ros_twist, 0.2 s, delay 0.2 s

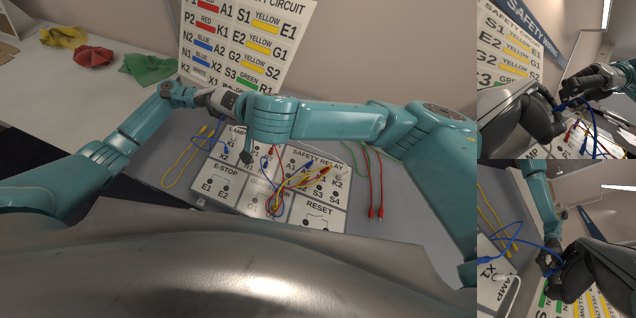R 441 74 1016, 59 -4 -81, 37 90 23, 11, tips 17 28 106, 18 66 107, 6 44 75. L 442 65 994, -62 -75 -24, -66 66 -37, 1, tips 18 -35 106, 19 -57 107, 6 -44 63. Base. Camera 125 9 1354, 44 6 -90, 14 -99 0

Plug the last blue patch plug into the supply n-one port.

right_twist: {linear: {x: 0.000, y: 0.000, z: 0.000}, angular: {x: 0.00, y: 0.00, z: 0.00}}
right_gripper: {position: 0.004}
right_thumb: {thumb_x: 0.000, thumb_y: 0.010, thumb_z: 0.000}
right_index: {index_x: 0.000, index_y: -0.015, index_z: 0.000}
right_middle: {middle_x: 0.000, middle_y: 0.000, middle_z: 0.000}
left_twist: {linear: {x: 0.000, y: 0.000, z: 0.000}, angular: {x: 0.00, y: 0.00, z: 0.00}}
left_gripper: {position: 0.000}
left_thumb: {thumb_x: 0.000, thumb_y: 0.000, thumb_z: 0.000}
left_index: {index_x: 0.000, index_y: 0.000, index_z: 0.000}
left_middle: {middle_x: 0.000, middle_y: 0.000, middle_z: 0.000}
cmd_vel: {linear: {x: 0.000, y: 0.000}, angular: {z: 0.00}}
